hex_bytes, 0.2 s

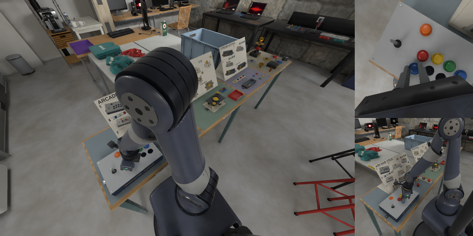R -237 627 229, -29 96 1, 3 0 100, 23. Camera 711, 0 76 64, 100 0 0

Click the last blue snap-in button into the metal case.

7EA800837800800800DB8
